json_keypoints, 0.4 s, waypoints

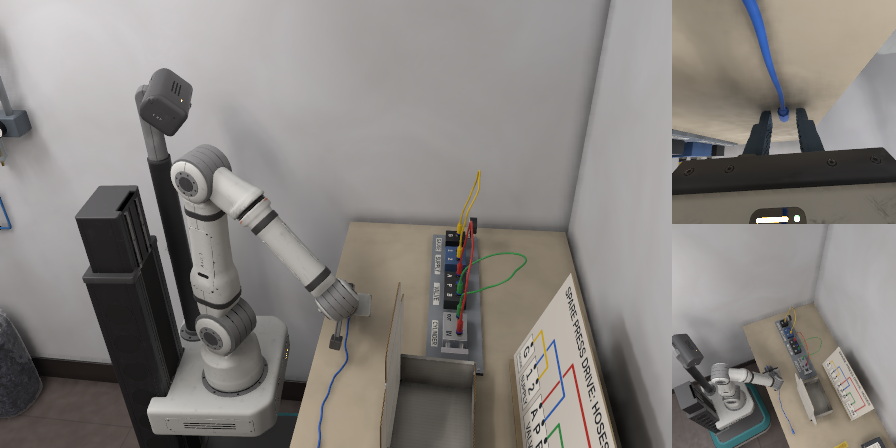R 355 36 17, 7 72 -69, -100 10 0, 27. Base. Camera 437 -1088 965, -8 84 -54, 100 7 -5
{"arm": {"points": [346.6, -50.5, 99.6, 378.3, 34.1, 17.1, 331.1, 38.7, 17.3]}, "base": [0.0, 0.0, 0.000]}

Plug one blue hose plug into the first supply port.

{"arm": {"points": [346.9, -48.9, 95.7, 364.7, 37.0, 13.2, 344.5, 39.0, 13.4]}, "base": [0.0, 0.0, -0.001]}
